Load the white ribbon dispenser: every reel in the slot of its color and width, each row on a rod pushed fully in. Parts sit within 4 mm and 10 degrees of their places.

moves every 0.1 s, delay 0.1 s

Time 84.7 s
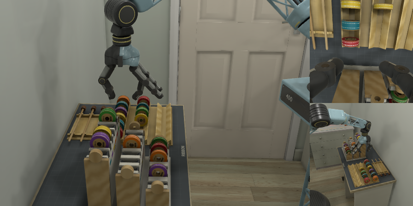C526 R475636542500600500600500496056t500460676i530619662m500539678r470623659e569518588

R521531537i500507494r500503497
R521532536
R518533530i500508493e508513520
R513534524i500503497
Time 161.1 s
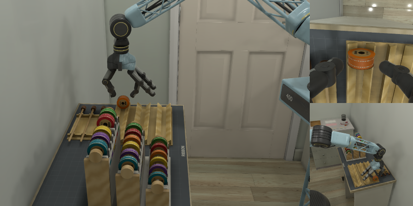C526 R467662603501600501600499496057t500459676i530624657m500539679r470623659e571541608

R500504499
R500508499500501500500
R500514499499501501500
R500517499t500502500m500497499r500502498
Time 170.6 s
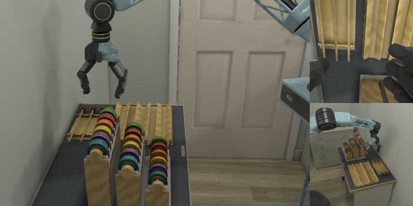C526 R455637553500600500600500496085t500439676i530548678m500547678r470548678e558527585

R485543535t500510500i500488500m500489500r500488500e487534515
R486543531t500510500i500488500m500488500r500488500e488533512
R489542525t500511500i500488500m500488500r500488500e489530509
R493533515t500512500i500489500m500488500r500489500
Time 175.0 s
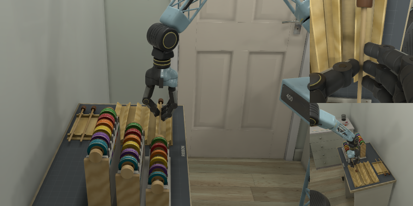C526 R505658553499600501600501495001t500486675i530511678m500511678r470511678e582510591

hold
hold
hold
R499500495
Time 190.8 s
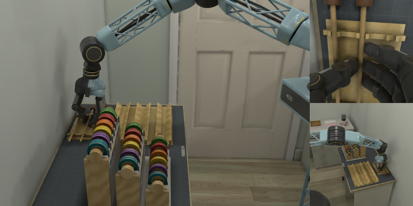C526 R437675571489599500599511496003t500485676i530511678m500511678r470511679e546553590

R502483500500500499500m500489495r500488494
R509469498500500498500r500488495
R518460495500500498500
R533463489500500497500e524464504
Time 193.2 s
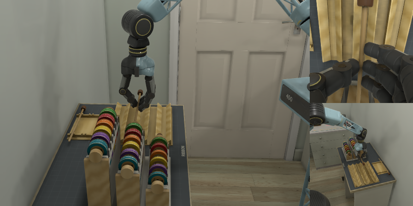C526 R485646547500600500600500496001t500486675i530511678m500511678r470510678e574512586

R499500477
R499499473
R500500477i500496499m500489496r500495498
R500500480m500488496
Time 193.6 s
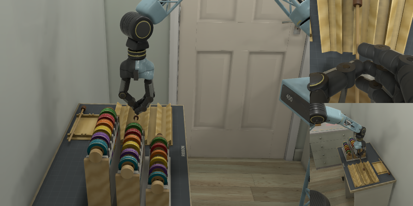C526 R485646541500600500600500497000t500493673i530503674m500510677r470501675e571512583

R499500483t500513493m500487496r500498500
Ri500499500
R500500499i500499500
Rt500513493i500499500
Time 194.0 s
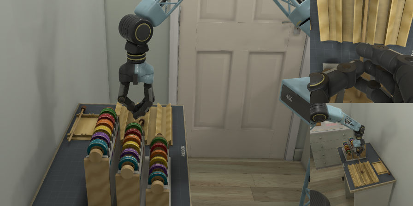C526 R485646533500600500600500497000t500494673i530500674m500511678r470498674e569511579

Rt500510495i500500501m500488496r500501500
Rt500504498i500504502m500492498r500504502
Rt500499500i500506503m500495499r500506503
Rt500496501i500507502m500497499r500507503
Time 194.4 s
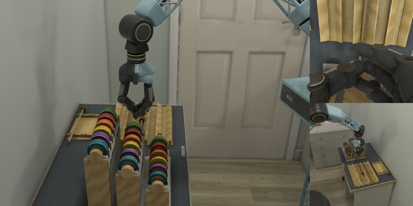C526 R485646533500600500600500497000t500493673i530501675m500511678r470498674e569511579

Rt500497501i500505502m500498499r500505502
Rt500494502i500507503m500502501r500509504
Rt500477508i500524507m500519506r500524508
Rt500452510i500541508m500544507r500568506
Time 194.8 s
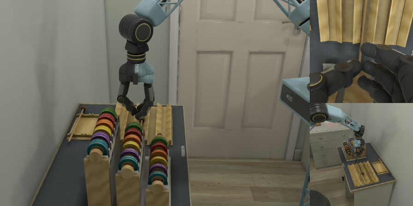C526 R485646533500600500600500497000t500488675i530508678m500510678r470506678e569511579

Rt500434503i500567501m500571500r500604482
Rt500444497i500552498m500555497
Rt500459492i500531496m500531495r500549478
Rt500477493i500521494m500517495r500517489
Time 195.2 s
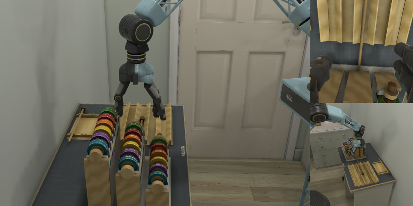C526 R485646533500600500600500497120t500430683i530570684m500574684r470601673e569511579

Rt500488495m500510496r500511492
Rr500509493
R501501503t500501498i500500498m500499498r500506495
R504504509t500506499i500494499m500494499
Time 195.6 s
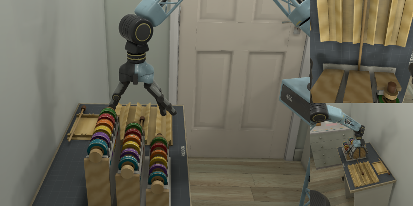C526 R485646533500600500600500497152t500409677i530588679m500589679r470621660e569511579

R507508517t500509500i500491500m500491500
R510511524t500510500i500490500m500491500
R512513528t500510500i500490500m500490500
R512513529t500508500i500489500m500490500
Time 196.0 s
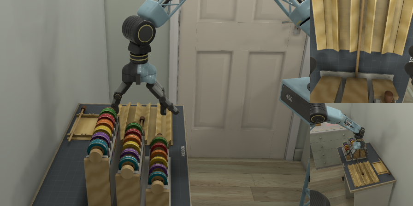C526 R487648538500600500600500497142t500416676i530581678m500581678r470623659e571512583

R512513530500501500500t500506500i500489500m500489500
R512513530t500506499i500489500m500489500
R512514529t500506499i500489500m500489500
R512513528t500507499i500489500m500489500
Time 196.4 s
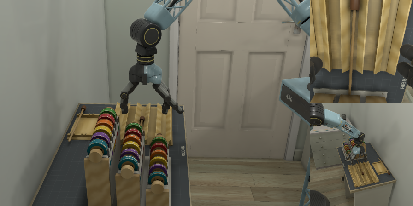C526 R492654552500600500600500496117t500426677i530566678m500567678r470623659e576513589

R511515526t500508500i500489500m500489500
R509518522t500509500i500489500m500488500
R506520515t500510500i500489500m500488500e499511511
R503518508t500510500i500488500m500488500
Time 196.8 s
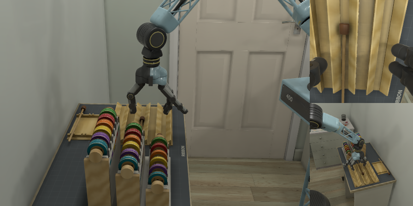C526 R497660562500600500600500496098t500433676i530554678m500555678r470623659e579515594

R502513503t500510500i500495500m500495500
R500506500t500510500i500495500m500495500
Rt500510500
Rt500510500
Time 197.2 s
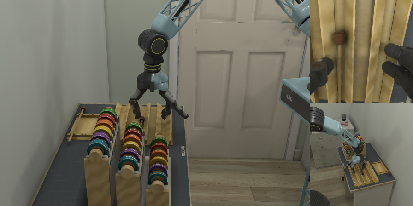C526 R498667565500600500600500496075t500445676i530543678m500544678r470623659e577519596

Rt500502500i500497500m500498500
Rt500508499i500492499m500492499r500499500
Rt500502500i500499500m500499500r500502498
R501502501m500500499
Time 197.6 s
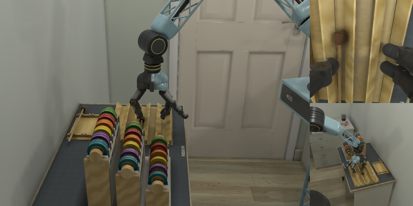C526 R498667565500600500600500496063t500453676i530539678m500539678r470622660e577519596

R503508502t500502500m500503500r500503497
R504512504i500502500r500505496
R504514506
R504510508
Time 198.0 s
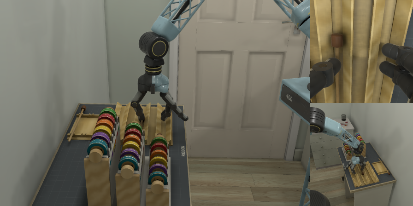C526 R499669566500600500600500496060t500456676i530540678m500540678r470620661e576520597

R502505510
R502501516
R502501523t500502500
R502501527
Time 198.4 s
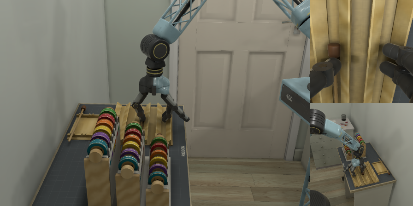C526 R499672569500600500600500496061t500456676i530540678m500540678r470623658e577521599

R502500529t500503500
R502500530
R502500530e511508514
R502501529t500504500e511508514
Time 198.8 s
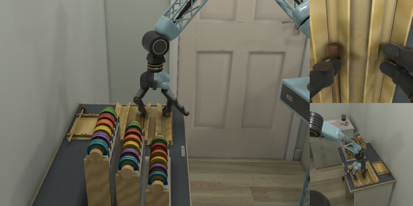C526 R500672582499600500600501496061t500456676i530540678m500540678r470623658e582523604

R501501530e510507512
R502501530e509507510
R502501530t500504500e509507510
R502501527t500504499e508507510
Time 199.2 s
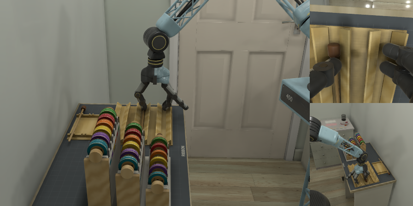C526 R500672594499600500600501497060t500456676i530540678m500540678r470623658e587526609

R502501524t500505499e506507509
R502502519
R502503514
R501503511
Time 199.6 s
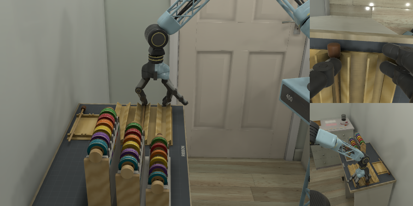C526 R501672604499600500600501497059t500457676i530540678m500540678r470623658e590529613

R500501509t500499500
R500501510
R500502510t500498501
R500503509t500498501
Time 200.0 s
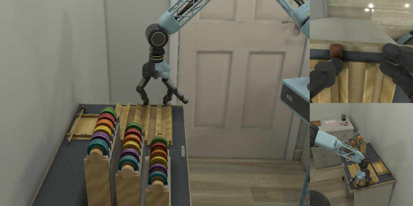C526 R501673608499600500600500496057t500459675i530540678m500540678r470623658e591530614

R500502508
R500502509t500498501
R500502509
R500502507
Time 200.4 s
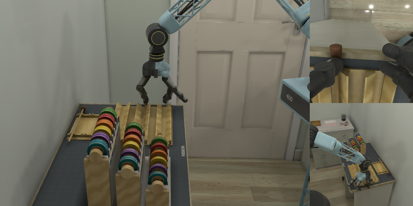C526 R501673612499600500600501497059t500458676i530540678m500540678r470623658e592531616

hold
R500499500t500501500
hold
hold
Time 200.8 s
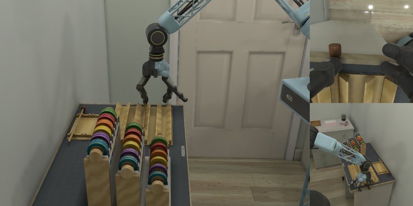C526 R501674614500600500600500496060t500456676i530540678m500540678r470623658e592532616

hold
hold
hold
R500495499
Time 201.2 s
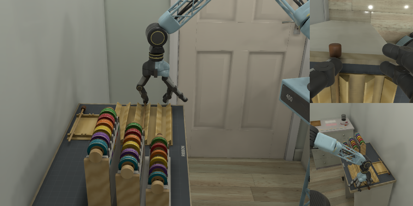C526 R501674614500600500600500496059t500457676i530540678m500540678r470623658e592532616

R498490499500499500500t500503499i500498499m500499500r500501499
R491489502500498500500t500506499i500494499m500495500e500503502
R483491506500497500500t500509500i500491500m500492500e500515509
R479495509500497500500t500511500i500489500m500489500r500502498e500526516
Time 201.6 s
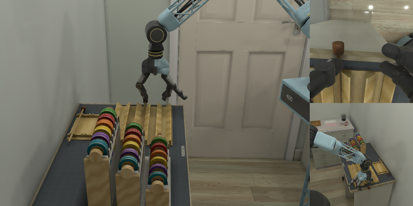C526 R500670614500600500600500498056t500459676i530538678m500539678r470623659e592531616

R480497509500498500500t500504500i500498500m500498500e501532519
R484500507t500506498i500496499m500496499r500501499e500527515
R490504505500499500500t500501500i500499500m500499500r500503498e498519509
R495504502t500504500i500496500m500496500e499509504
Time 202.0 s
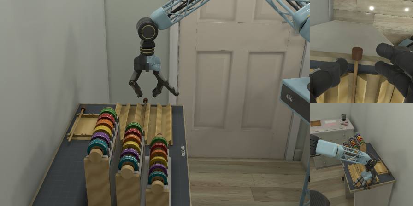C526 R492669618500600500600500501040t500468676i530531678m500531678r470622660e592543623

Rt500503501e500503501
Ri500497500m500496500
Rt500507498i500495499m500495499r500498502
Rt500501500i500500501m500500501r500501500
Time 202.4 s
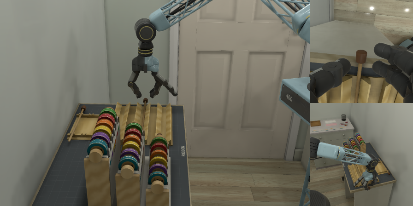C526 R490670618500600500600500502033t500471676i530527678m500527678r470624657e592545623

Rt500502499i500499500m500499500
Rt500498501i500501501m500500501
R500504499
R500509499500501500500
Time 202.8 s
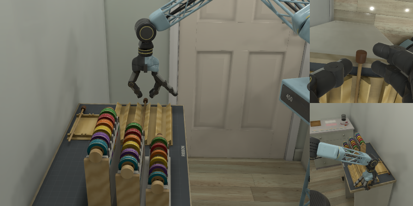C526 R490670618500600500600500502029t500474675i530526678m500526678r470624658e592545623

R499512499
R499513499
R500511500
R500509500
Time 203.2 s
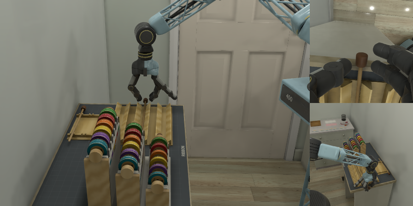C526 R490675618500600500600500501030t500472676i530526678m500525678r470624658e590548624

hold
hold
hold
Rt500503500i500496500m500496500
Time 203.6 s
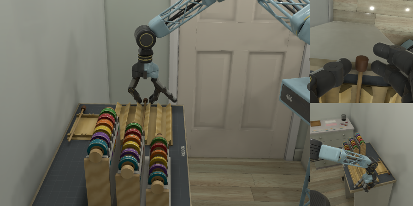C526 R490677618500600500600500501030t500472676i530526678m500525678r470624658e590549624

Rt500505500i500495500m500494500
Ri500495500
Rt500505500i500495500m500494500
Rt500505500i500495500m500494500
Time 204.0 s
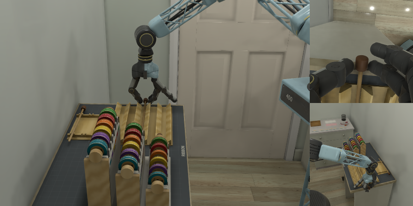C526 R490677618500600500600500501020t500477676i530521678m500520678r470624658e590549624

Rt500505500i500495500m500494500
Rt500499500i500494500m500500499
Ri500494500m500500499
Ri500494500
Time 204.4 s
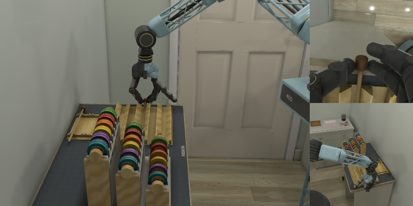C526 R490677618500600500600500501018t500478676i530515678m500519679r470624658e590549624

Ri500494500
Ri500494500
Rt500505498i500497498m500495498r500500499
Rt500513495i500493496m500489496r500497502
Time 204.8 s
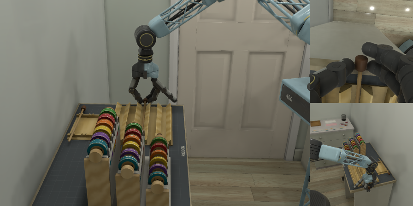C526 R490677618500600500600500501019t500477676i530508678m500519678r470624658e590549624

Rt500520492i500489494m500484494r500494505
Rt500520492i500489494m500483493r500493505
Ri500492496m500481493r500494504
Rt500516494m500479492r500496503
